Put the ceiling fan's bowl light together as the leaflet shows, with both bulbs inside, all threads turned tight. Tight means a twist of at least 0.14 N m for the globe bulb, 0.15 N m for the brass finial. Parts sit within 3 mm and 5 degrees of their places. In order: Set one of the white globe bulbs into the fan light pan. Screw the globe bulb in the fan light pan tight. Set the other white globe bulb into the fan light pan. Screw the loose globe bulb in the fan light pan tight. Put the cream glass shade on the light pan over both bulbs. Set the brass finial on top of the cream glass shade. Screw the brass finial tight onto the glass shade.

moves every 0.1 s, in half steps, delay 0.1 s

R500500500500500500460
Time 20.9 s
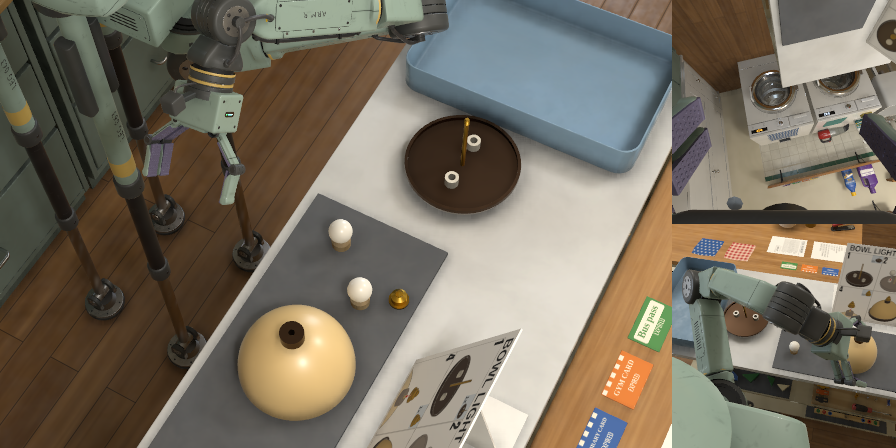C558 R437828468475570433582478447120e520829550

R505506503503498500460
R515516508507494502460
R531530518513486503460
R549546527520478502460
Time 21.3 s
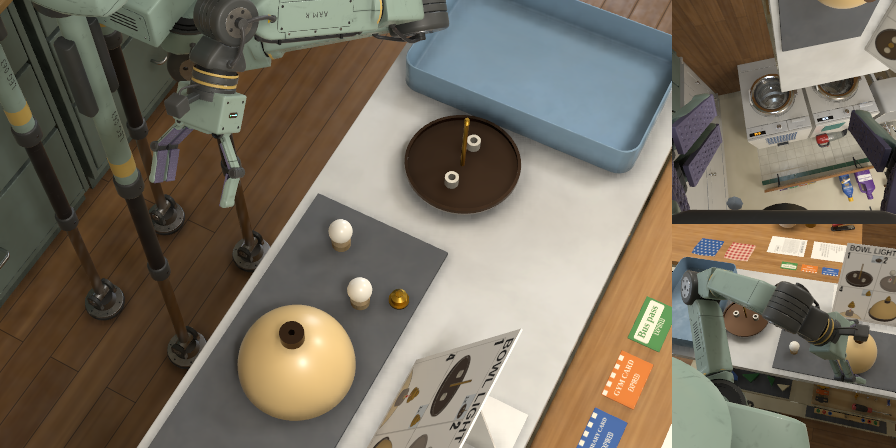C558 R439830469476572434583480448102e520829551

R562560537525472502465
R570568540528466503500
R571570542527464501500
R571570542526464499500
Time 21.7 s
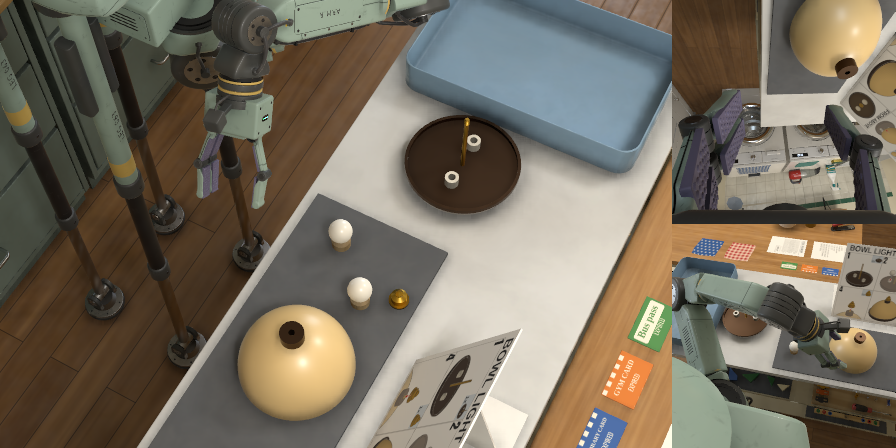C558 R452843476488582444593489465065e521832562

R573570543524462498500
R574570542526460497500e491504555
R574570542525460495500e489502549
R574570542520460493500e484500550
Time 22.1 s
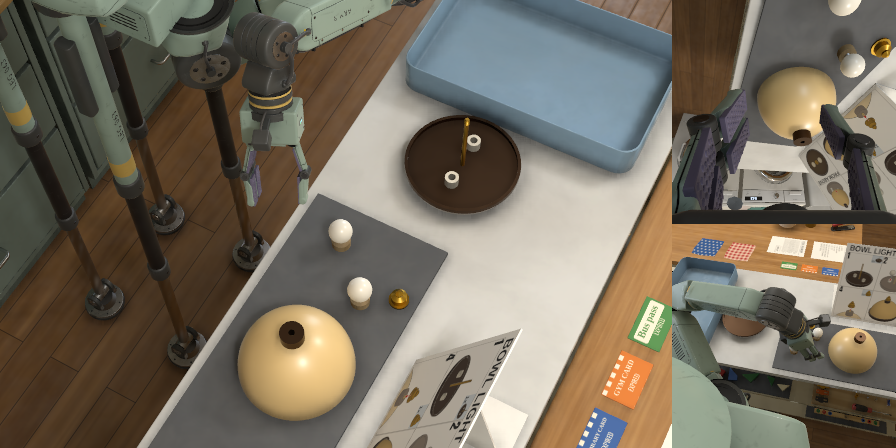C558 R466856484501590456599492486062e519834575

R570566540518462490500e486498546
R565562540516464492500
R551548530512470493500
R536534522508478494500
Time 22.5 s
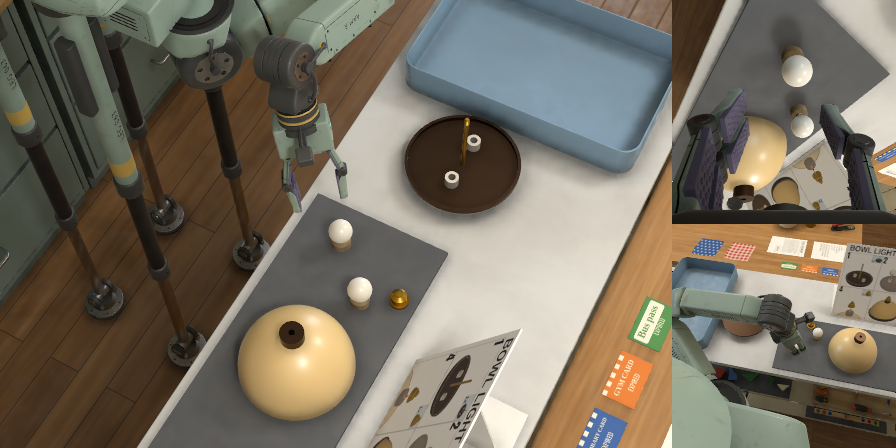C558 R482871493516595472598487515062e516835585

R520516512503488495500
hold
R503502500502498499500
hold
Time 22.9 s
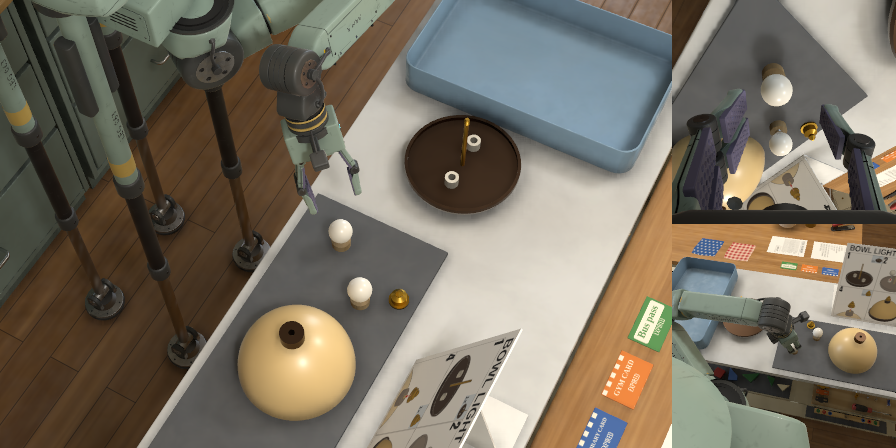C558 R486874495521595476596484522062e515835588

R500500500500500500492
R500502497501500502500
R501506494507500505500
R504514486512500511500
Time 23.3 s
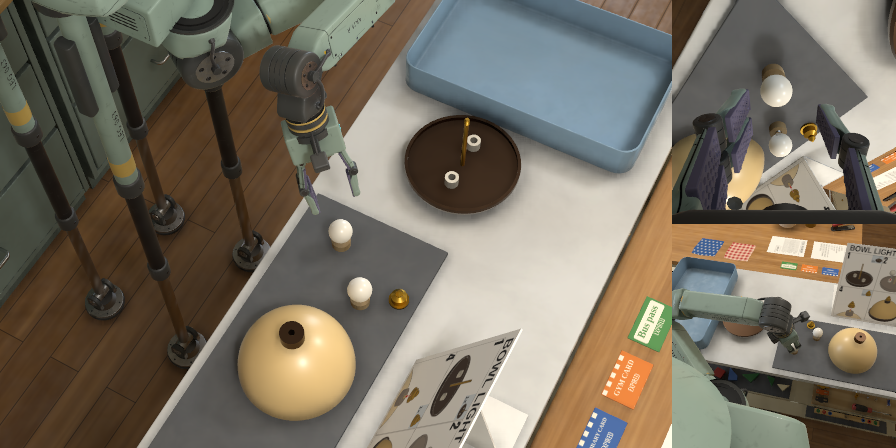C558 R486875495520595477596485522054e515834588

R506520482518500516500
R508526478522500520500
R509530477526500522500
R509544480522500520500
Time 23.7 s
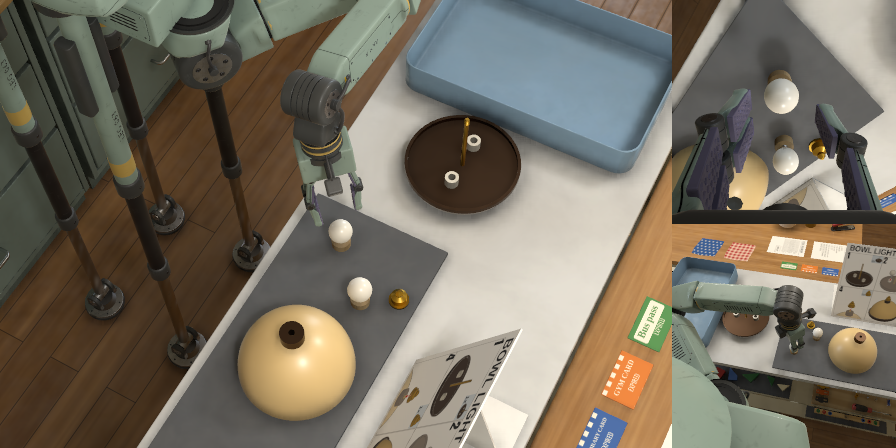C558 R487879491508599491598494521054e518834580

R504558486513500513500
R502558493507500505500
R500548497
R500528500
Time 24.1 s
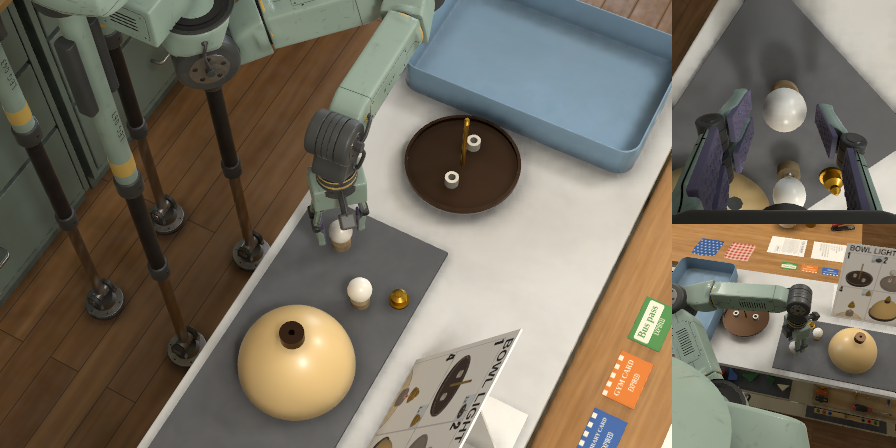C558 R488891488500600501598500520054e520838572

hold
R500502500
R500500500498500501476
hold
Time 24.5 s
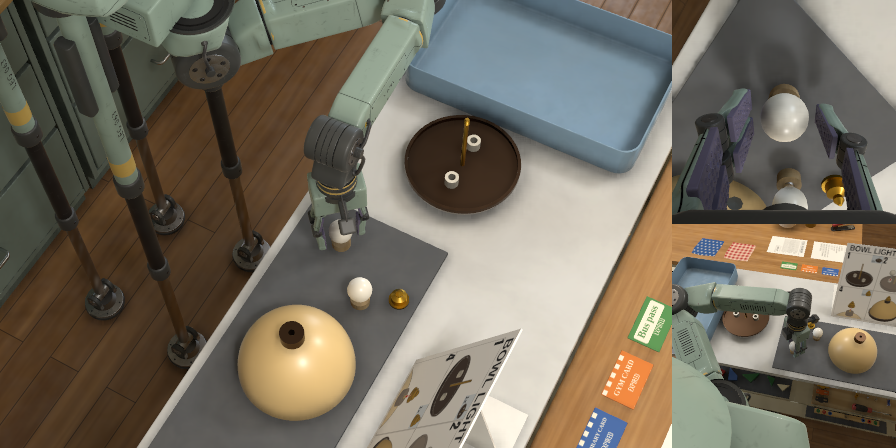C558 R488893488500600501598499520054e521839572

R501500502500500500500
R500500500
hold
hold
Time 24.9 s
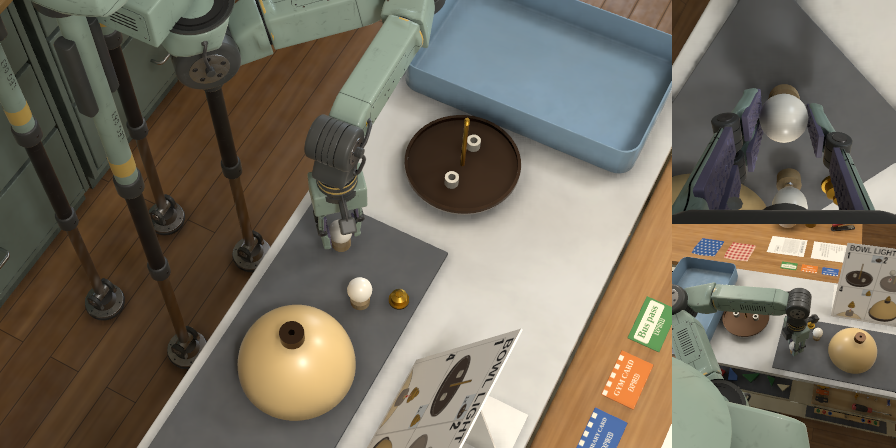C558 R488893489500600500598500520038e521839572

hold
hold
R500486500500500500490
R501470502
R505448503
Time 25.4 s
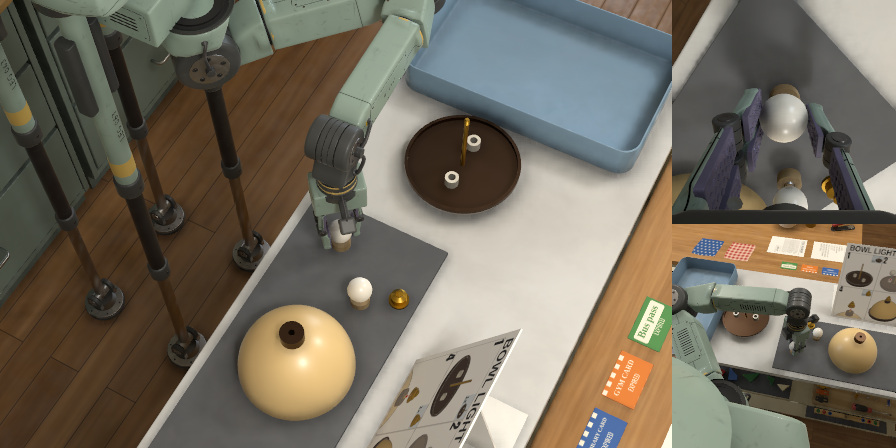C558 R488892489500600500598500520037e521839572

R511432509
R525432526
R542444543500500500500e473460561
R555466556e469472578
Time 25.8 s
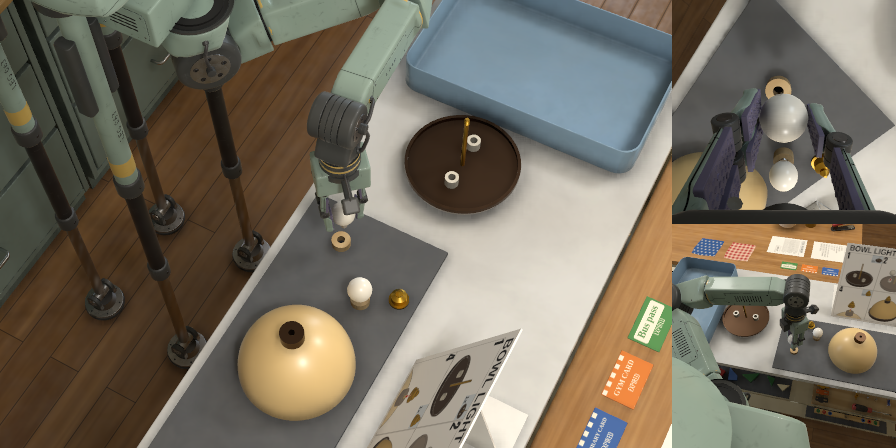C558 R490880491500600500598500520039e519834575

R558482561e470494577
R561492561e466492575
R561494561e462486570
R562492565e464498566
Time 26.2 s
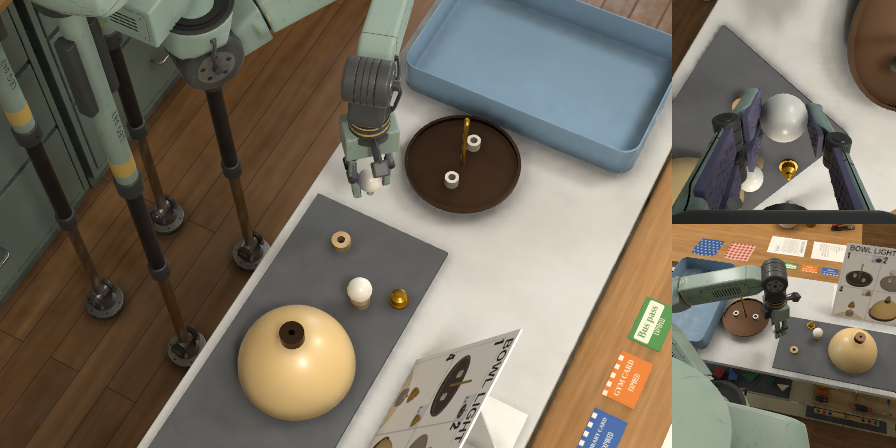C558 R502875503500600500598500520037e512830592

R560494562e469510557
R561496561e461488553
R561496561e460482549
R560494562e466494541
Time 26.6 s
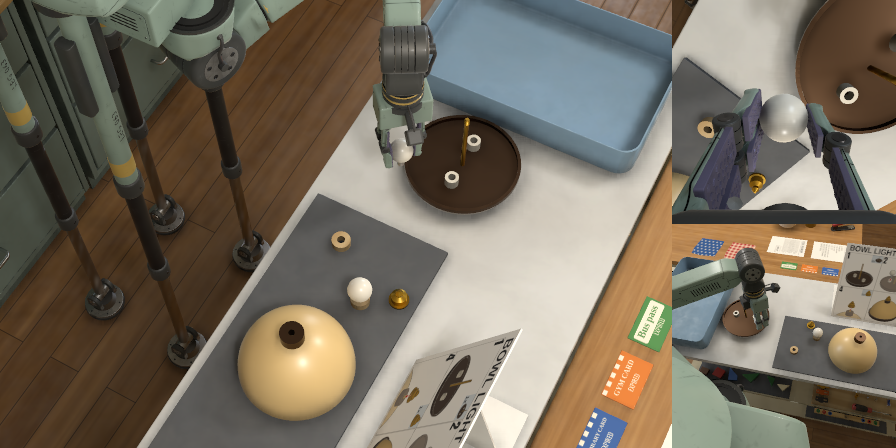C558 R515873516500600500598500520037e505829604

R561494564
R560494562e473504533
R553494554e469480526
R542496541e474474516
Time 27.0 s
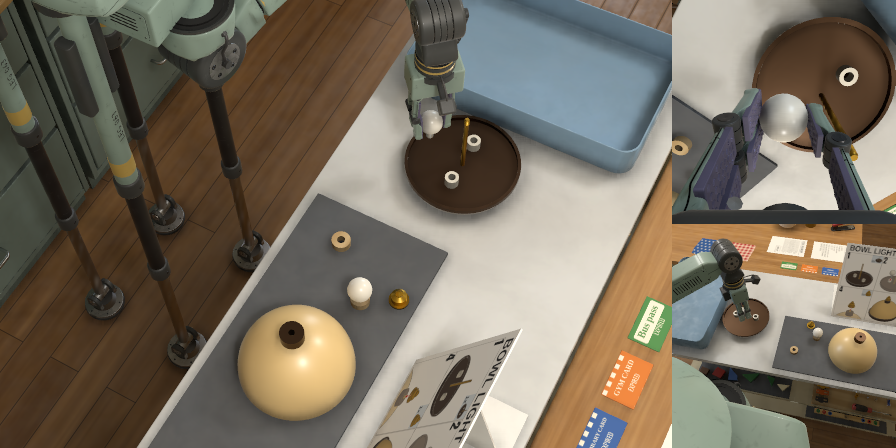C558 R528872529500600500598500520037e498829613

R529496528
R516498516
hold
hold
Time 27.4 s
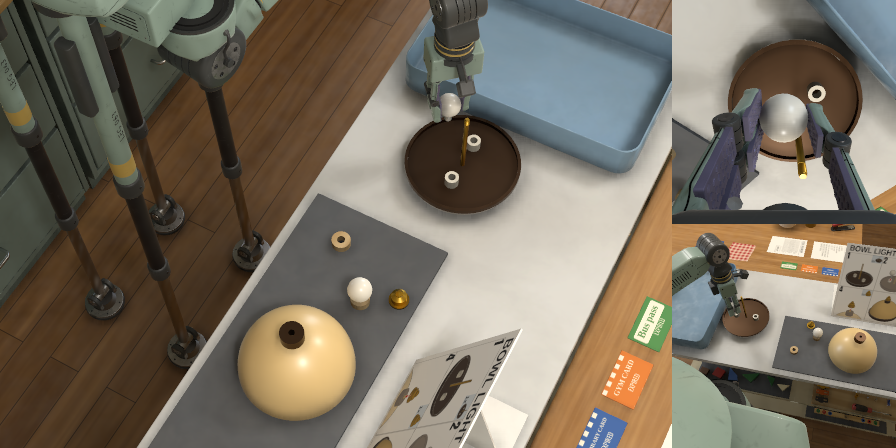C558 R534871535500600500598500520037e495826615

hold
R509504498
R519508497
R535514495
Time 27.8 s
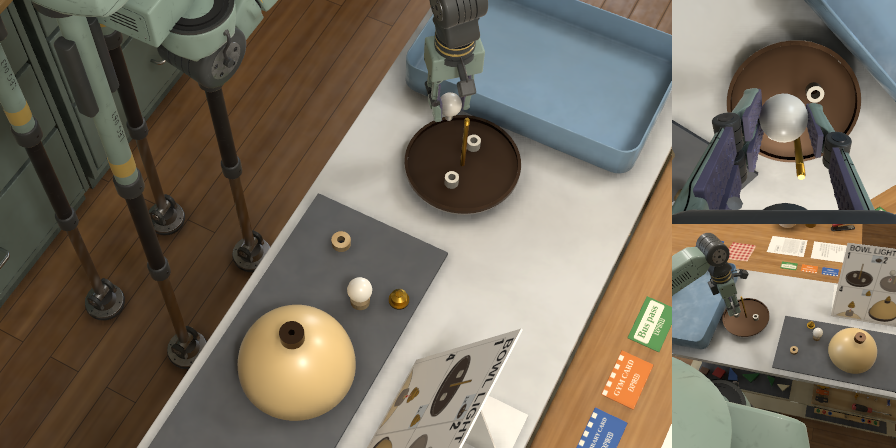C558 R535872536500600500598500520037e495827615

R545520491
R543530493
R535538495
R520534496
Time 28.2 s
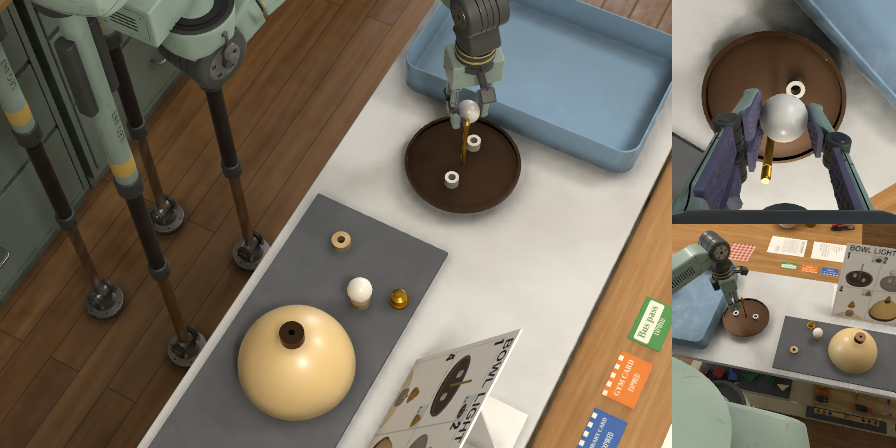C558 R542875534500600500598500520037e499829611

R509526498
R503512500
hold
hold
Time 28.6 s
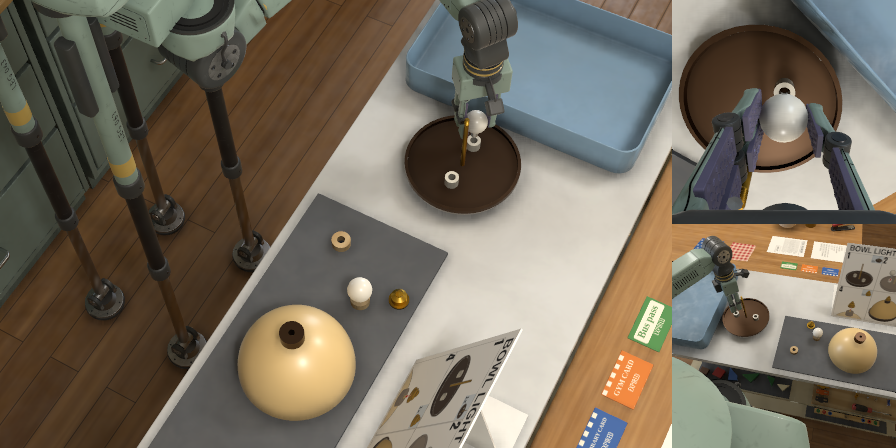C558 R546881534500600500598500520037e500832611

hold
R499504498
R500508500
R500512500500502500500
R498512501
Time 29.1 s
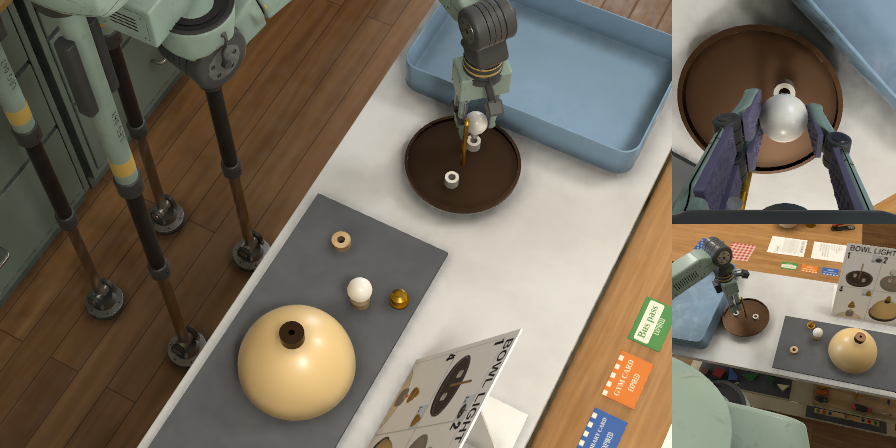C558 R546882534500600500598500520037e500832611

R498512501
R501510502
R501512502
R500512500
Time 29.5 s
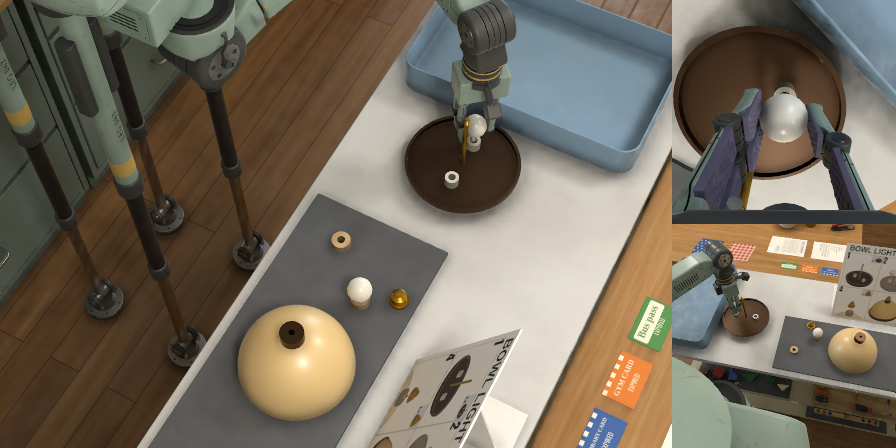C558 R546885534500600500598500519037e500833611

R500512500
R500512500
R500512500
R500510500
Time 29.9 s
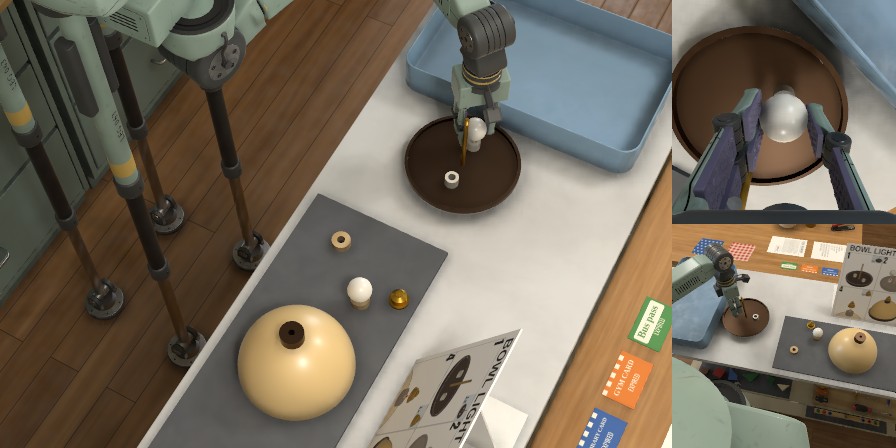C558 R546887534500600500598500519037e501834612

R500500500
hold
hold
hold
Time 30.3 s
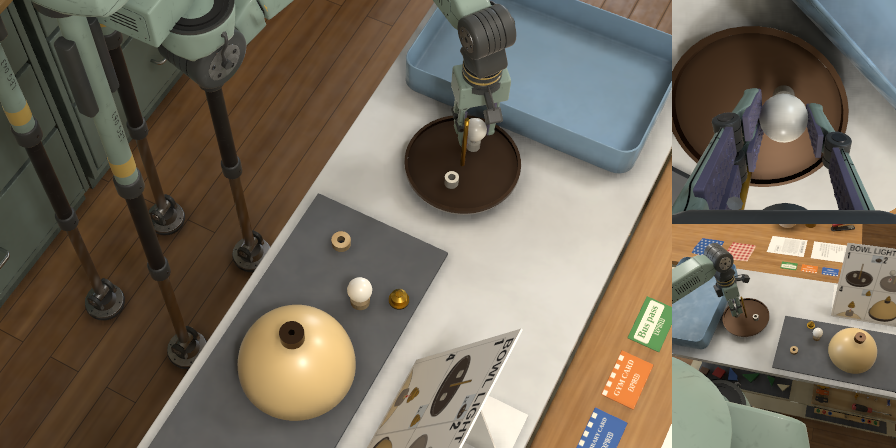C558 R546888534500600500598500519037e501834612

hold
hold
R499500498500514500500
R499500498500534500500
R499500498500568500500
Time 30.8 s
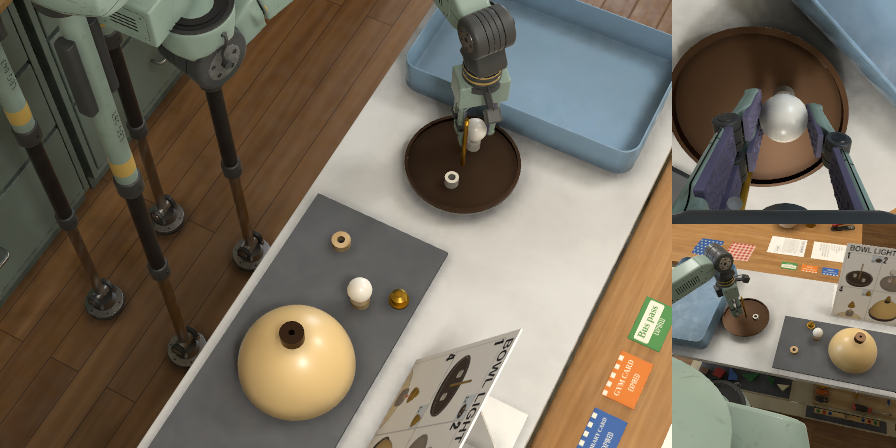C558 R546888534500600500598500519037e501835612

R500500500500596500500
R500500500500614500500
R500500500500614500500
R500500500500616500500
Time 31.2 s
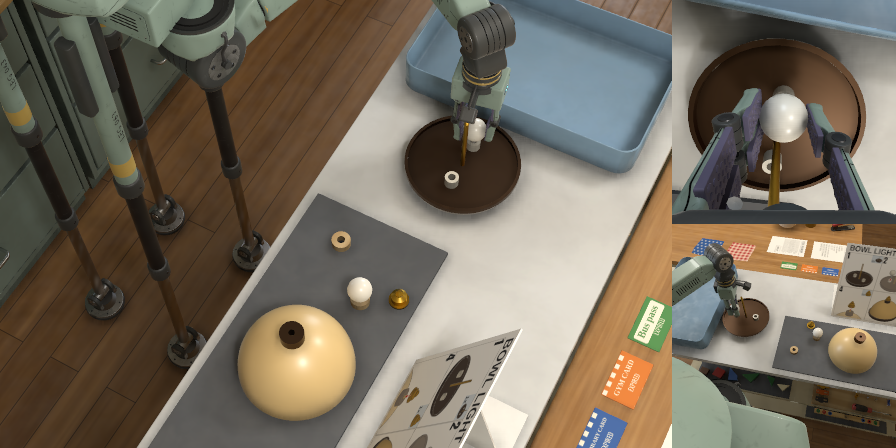C558 R546888534500600500590500456037e501838612

R500500500500616500500
R502500499500616500500e498496501
R502500499500608500510e499486498
R500500500500556500500
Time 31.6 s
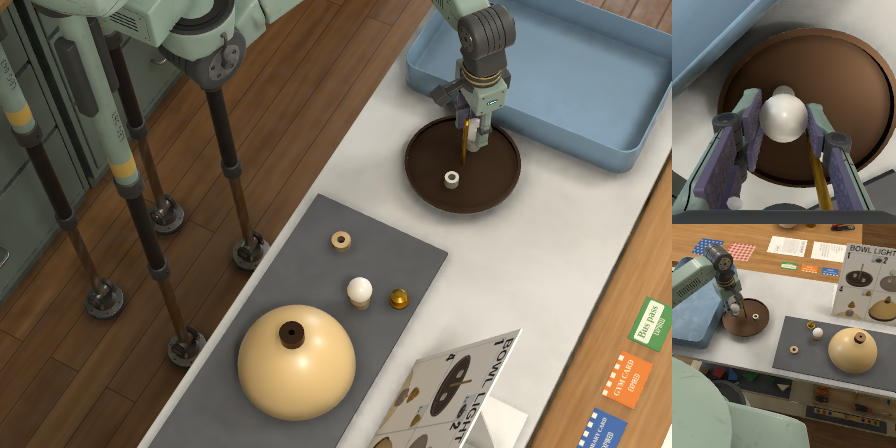C558 R546888534500600500528500404037e502841612

R500500500500494500500
R500500500500438500500
R500500500500404500500
R500500500500388500500
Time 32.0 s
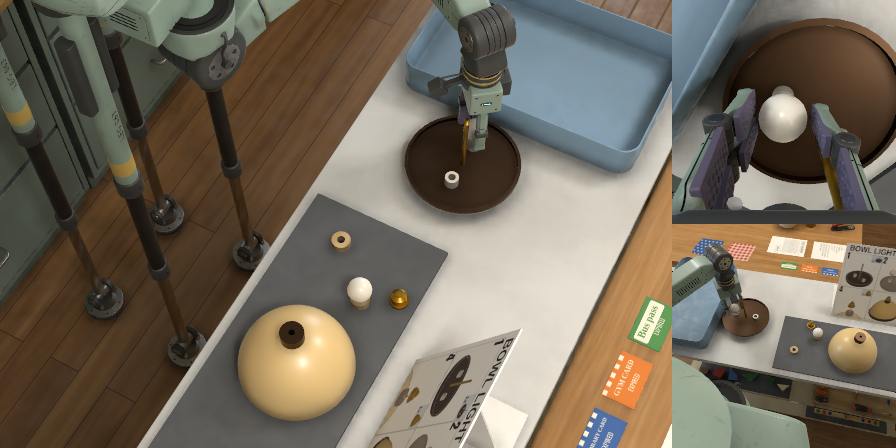C558 R546888534500600500522500402047e502839612

R500500500500382500500
R500500500500382500500
R500500500500386500500
R500500500500386500500
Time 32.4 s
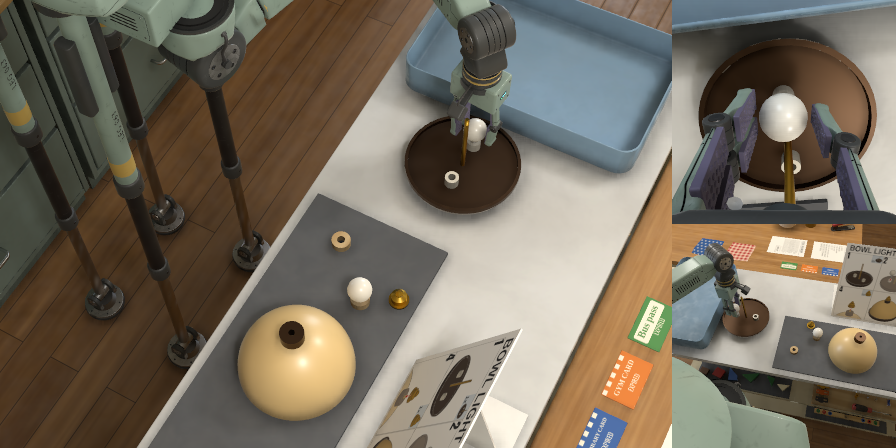C558 R546888534500600500586500450047e500834612

R500500500500394500484
R498500501500444500500
R500500500499506498500
R500500500500562500500
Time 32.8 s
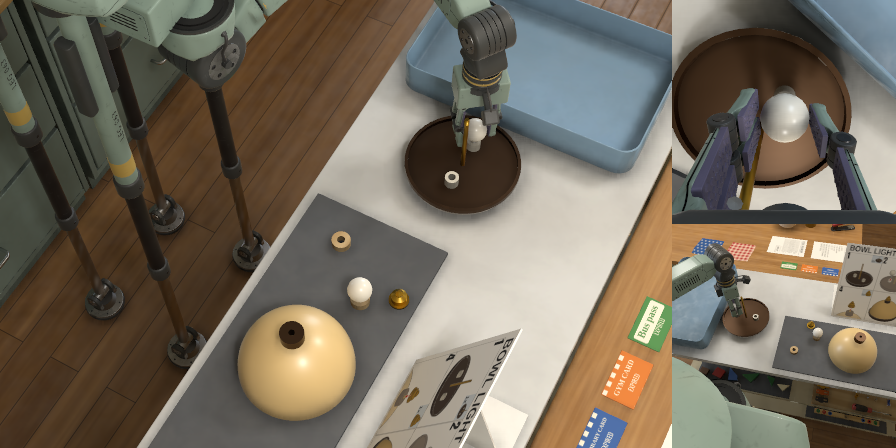C558 R546888534500600500599500514039e499829611

R500500500500598500500
R500500500500612500500
R500500500500618500491
R500500500500618500500
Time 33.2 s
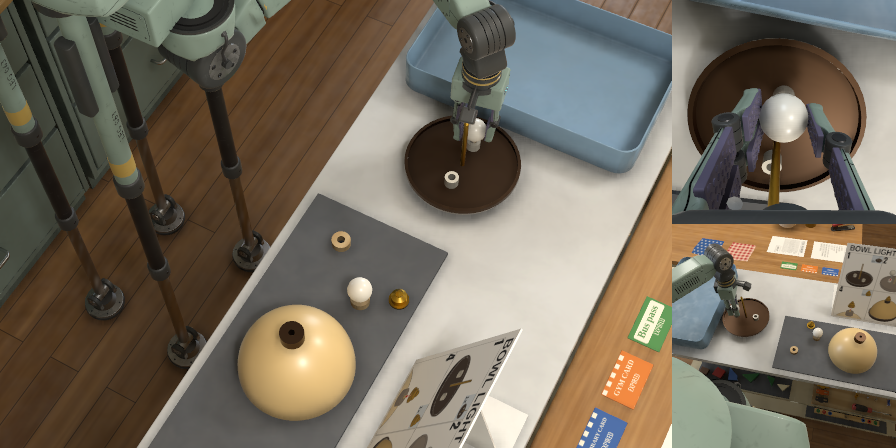C558 R546888534500600500590500456037e500833612

R500500500500610500500
R502500499500586500500
R502500499500556500500
R500500500500542500500
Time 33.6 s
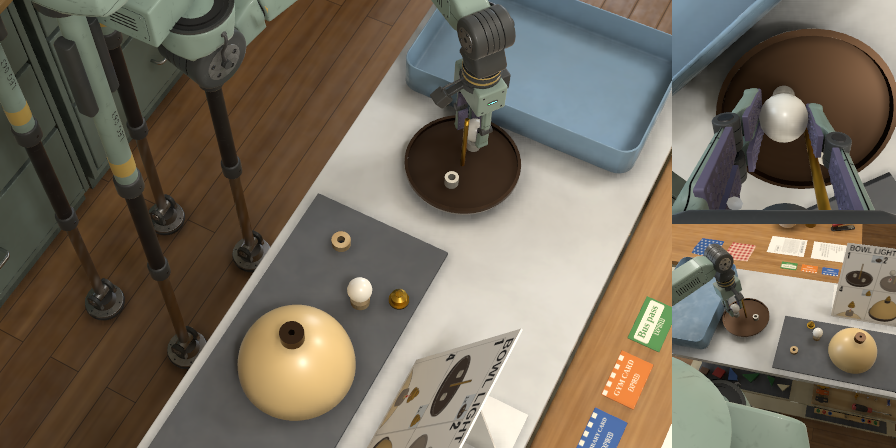C558 R546888534500600500536500407037e501838612

R500500500500538500500
R500500500500538500500
R500500500500534500510
R500500500500510500500
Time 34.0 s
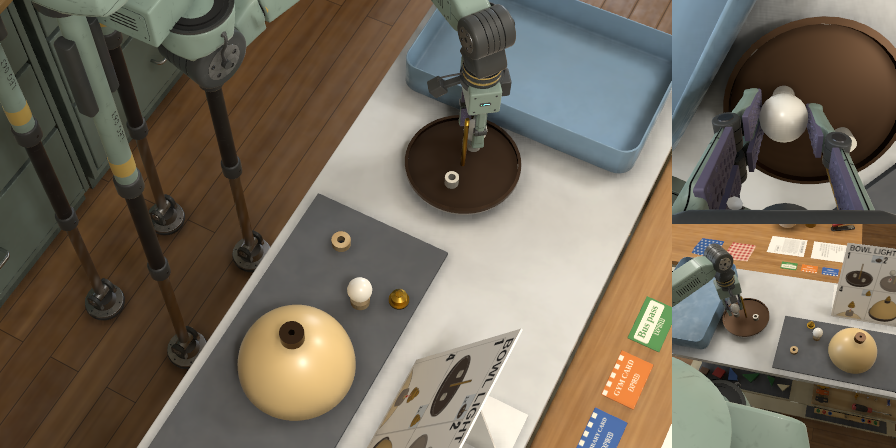C558 R546888534500600500507500400037e502840612

R500500500500476500500
R500500500500434500500
R500500500500402500500
R500500500500388500500
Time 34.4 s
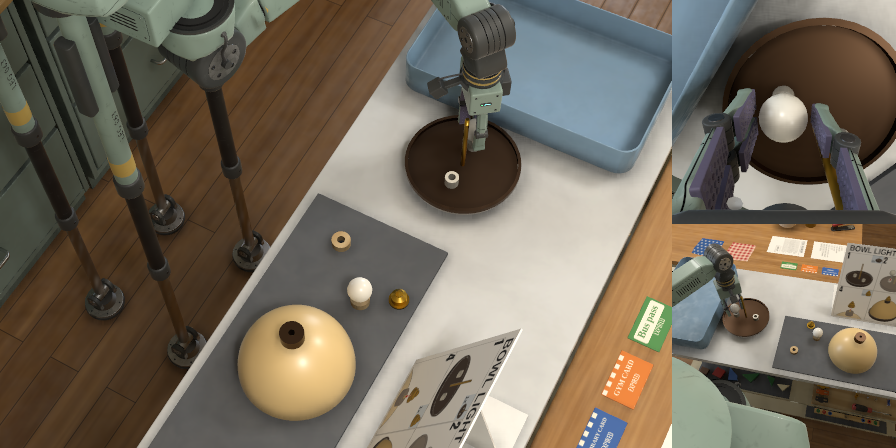C558 R546888534500600500522500402047e502839612

R500500500500384500500
R500500500500382500500
R500500500500384500500
R500500500500386500500
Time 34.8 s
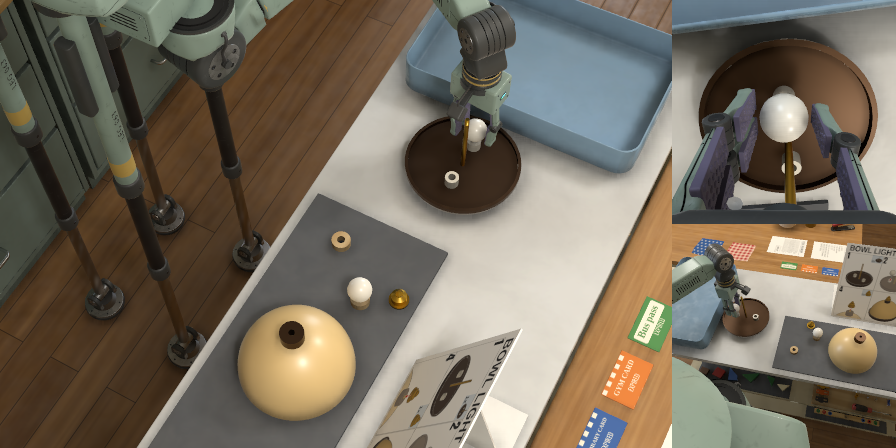C558 R546888534500600500586500450047e501834612

R500500500499394498484
R500500500499446498500
R500498500498506501500
R500500500500562500500
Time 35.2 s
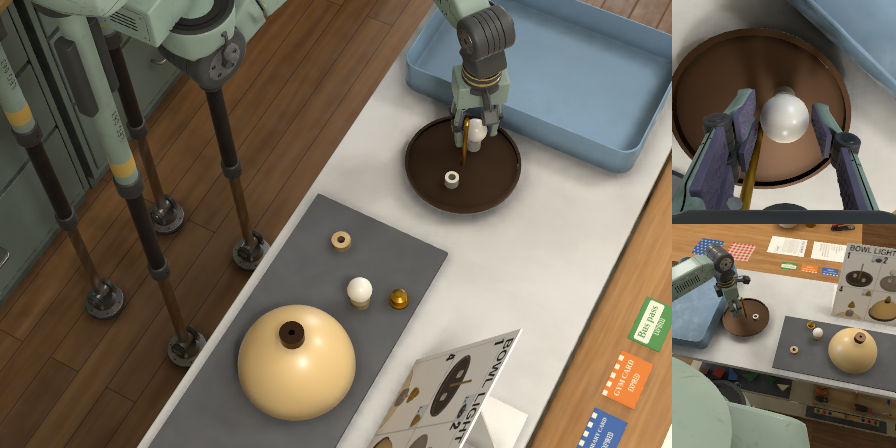C558 R546888534501600500599499514047e499829611

R500500500500598500500
R499500498500612500500
R500500500500616500500
R500502500500614500500
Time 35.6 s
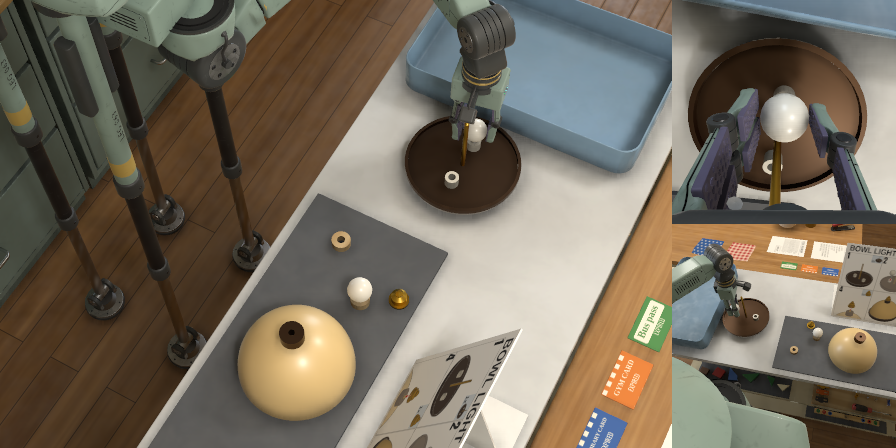C558 R546888534500600500589499455040e500833612

R500502500502618499500
R500502500502616499500
R500502500500608500510
R500502500501554502500
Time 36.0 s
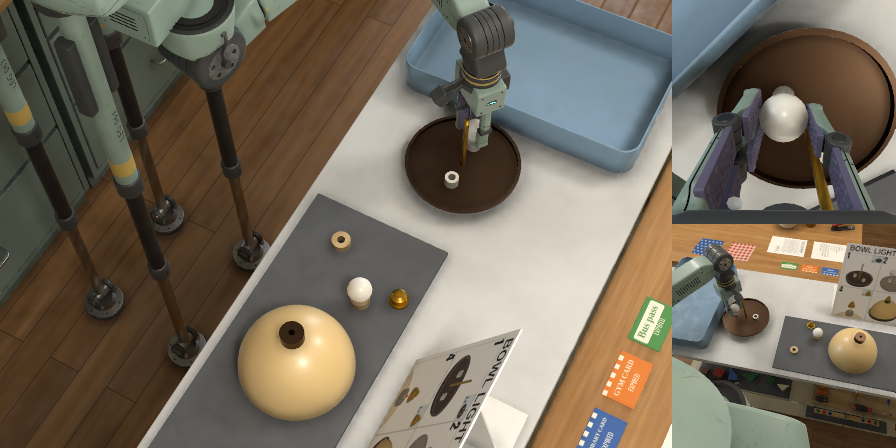C558 R546888534501600500527500404037e501838612

R500502500500496500500
R500500500500438500500
R500500500500402500500
R500500500500384500500
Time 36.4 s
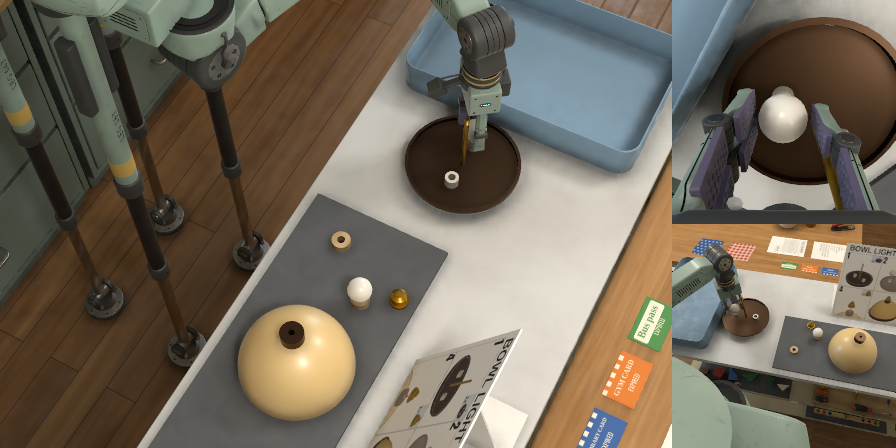C558 R546888534500600500512499401047e501839612

R500500500500386500500
R500498500500384500500
R500498500500382500500
R500500500500384500500
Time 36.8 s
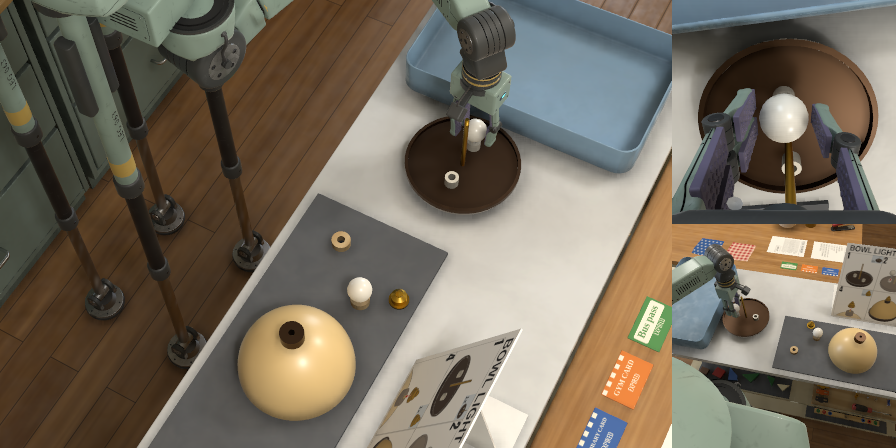C558 R546888534500600500586500450047e500834612

R500500500499392498483
R500500500500446500500
R500500500498504501500
R500500500500562500500
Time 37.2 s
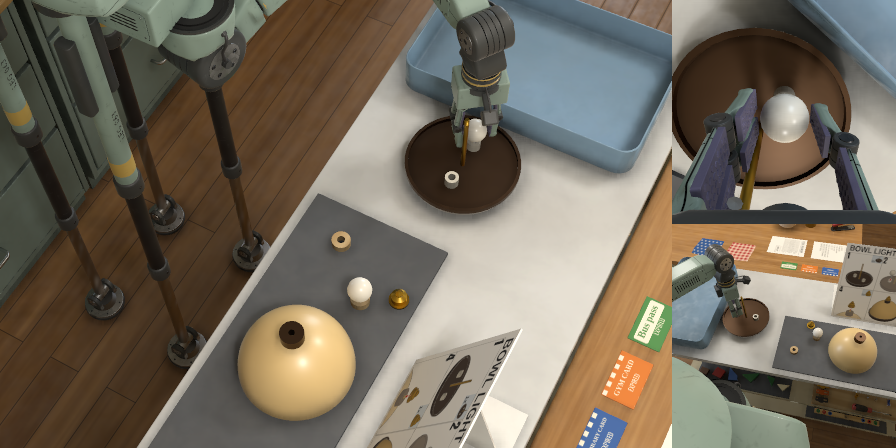C558 R546888534500600500599499514043e499829611

R500500500500598500500
R500500500500616500500
R500500500500616500492
R500502500500618500500
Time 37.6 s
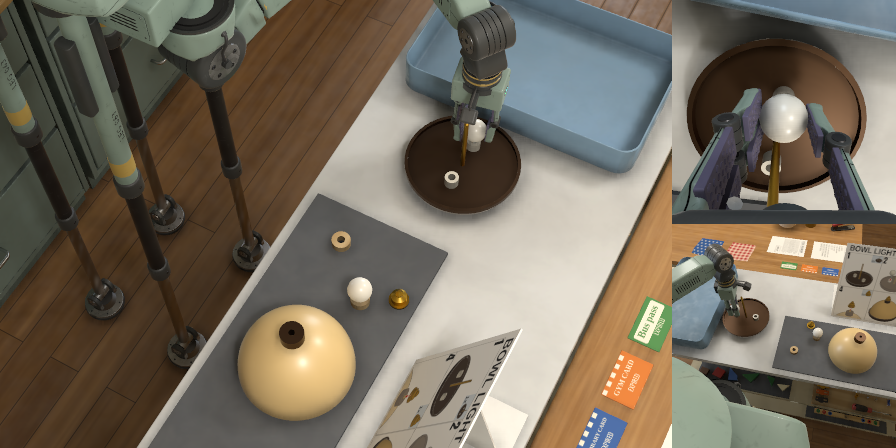C558 R546888534500600500590500457037e500833612

R500502500500616500500
R500502500500616500500
R500502500500606500510
R500500500500554500500
